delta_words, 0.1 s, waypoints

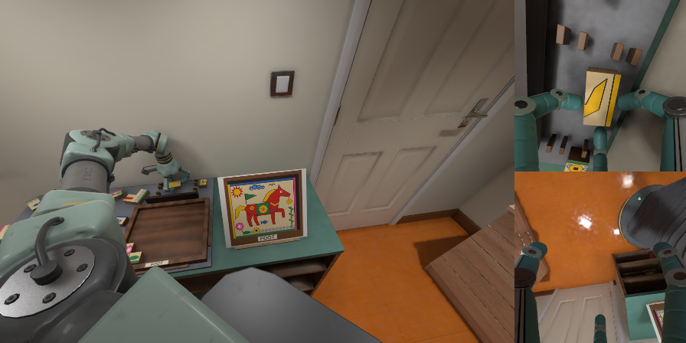R 453 321 -77, 0 100 0, -85 0 52, 142, tips 0 -82 147, 71 41 147, -71 41 147. L -375 629 598, -1 100 3, -81 -2 59, 47, tips 0 32 133, 27 -16 133, -27 -16 132. Base. Camera 1419, 0 68 74, 100 0 0

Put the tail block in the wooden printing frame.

R right 0 L right 0 tipaway 0 close 24t500488500i489506500m510506501 B500500500
